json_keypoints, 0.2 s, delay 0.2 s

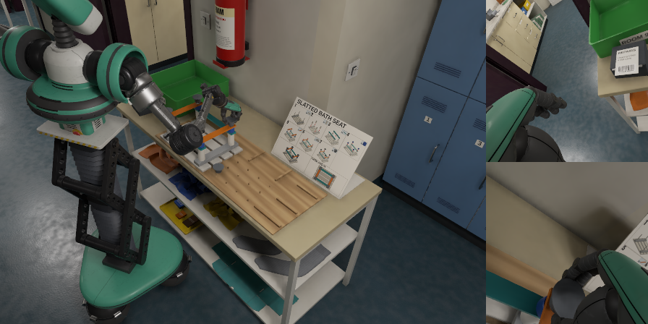R 437 -415 175, 0 0 -100, 82 -57 0, 28, tips 15 25 123, 24 68 124, 6 67 124, -10 43 56, -22 41 51. L 328 379 331, 0 0 -100, -100 -1 0, 96, tips 15 12 123, 21 -106 124, 4 -106 125, -13 -107 122, -28 -104 102. Base. Camera -979 -984 1220, 72 26 -65, 35 -94 2
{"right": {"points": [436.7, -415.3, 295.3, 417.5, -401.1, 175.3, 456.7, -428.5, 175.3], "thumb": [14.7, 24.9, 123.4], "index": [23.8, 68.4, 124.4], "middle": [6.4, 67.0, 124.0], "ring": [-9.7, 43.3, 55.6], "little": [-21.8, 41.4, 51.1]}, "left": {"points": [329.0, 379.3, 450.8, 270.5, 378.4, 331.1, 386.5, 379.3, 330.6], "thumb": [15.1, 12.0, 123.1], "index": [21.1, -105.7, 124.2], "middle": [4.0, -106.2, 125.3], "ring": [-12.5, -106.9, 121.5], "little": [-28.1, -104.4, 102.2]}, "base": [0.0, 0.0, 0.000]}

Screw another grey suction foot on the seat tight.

{"right": {"points": [438.8, -417.2, 295.8, 437.3, -400.6, 175.9, 439.3, -433.6, 175.8], "thumb": [16.8, 41.7, 119.6], "index": [22.1, 60.7, 122.8], "middle": [6.2, 62.5, 122.4], "ring": [-9.8, 43.7, 55.4], "little": [-21.3, 41.0, 51.6]}, "left": {"points": [329.4, 379.0, 450.9, 270.8, 378.2, 331.2, 386.8, 379.1, 330.6]}, "base": [-0.2, -0.1, 0.000]}
